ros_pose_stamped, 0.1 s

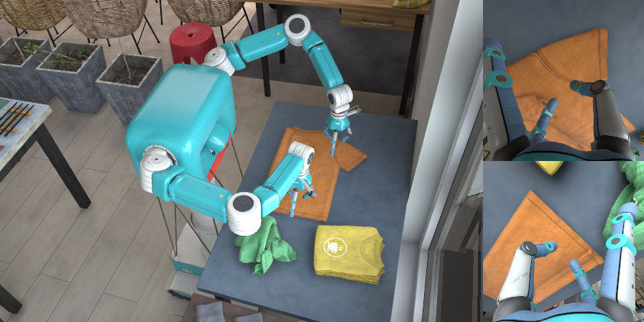R 432 -70 100, -6 0 -100, -100 0 6, 30, tips 0 -22 123, 92 0 112, 0 22 123, -95 0 110. L 507 241 86, -1 -1 -100, 100 -1 -1, 30, tips 0 22 123, 96 0 108, 0 -22 123, -95 0 110. Base. Camera 701 -1000 1369, -30 60 -74, 94 32 -12
right_pose: {position: {x: 0.4322, y: -0.0704, z: 0.0995}, orientation: {x: 0.707, y: -0.707, z: -0.022, w: 0.021}}
right_gripper: {position: 0.0301}
right_thumb: {thumb_x: 0.0000, thumb_y: -0.0218, thumb_z: 0.1232}
right_index: {index_x: 0.0919, index_y: 0.0000, index_z: 0.1123}
right_middle: {middle_x: 0.0000, middle_y: 0.0216, middle_z: 0.1232}
right_ring: {ring_x: -0.0948, ring_y: 0.0000, ring_z: 0.1098}
left_pose: {position: {x: 0.5071, y: 0.2405, z: 0.0855}, orientation: {x: 0.711, y: 0.703, z: -0.005, w: 0.001}}
left_gripper: {position: 0.0302}
left_thumb: {thumb_x: 0.0000, thumb_y: 0.0220, thumb_z: 0.1227}
left_index: {index_x: 0.0964, index_y: 0.0000, index_z: 0.1082}
left_middle: {middle_x: 0.0000, middle_y: -0.0217, middle_z: 0.1233}
left_ring: {ring_x: -0.0949, ring_y: 0.0000, ring_z: 0.1097}
base: {forward: 0.0000, left: 0.0000, turn_left: 0.000}

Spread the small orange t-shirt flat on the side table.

right_pose: {position: {x: 0.4638, y: -0.0701, z: 0.0840}, orientation: {x: 0.707, y: -0.707, z: -0.014, w: 0.010}}
right_gripper: {position: 0.0299}
right_thumb: {thumb_x: 0.0000, thumb_y: -0.0221, thumb_z: 0.1230}
right_index: {index_x: 0.0954, index_y: 0.0000, index_z: 0.1090}
right_middle: {middle_x: 0.0000, middle_y: 0.0215, middle_z: 0.1232}
right_ring: {ring_x: -0.0970, ring_y: 0.0000, ring_z: 0.1077}
left_pose: {position: {x: 0.5427, y: 0.2396, z: 0.0750}, orientation: {x: 0.711, y: 0.703, z: -0.004, w: 0.001}}
left_gripper: {position: 0.0300}
left_thumb: {thumb_x: 0.0000, thumb_y: 0.0218, thumb_z: 0.1227}
left_index: {index_x: 0.0959, index_y: 0.0000, index_z: 0.1089}
left_middle: {middle_x: 0.0000, middle_y: -0.0219, middle_z: 0.1232}
left_ring: {ring_x: -0.0971, ring_y: 0.0000, ring_z: 0.1076}
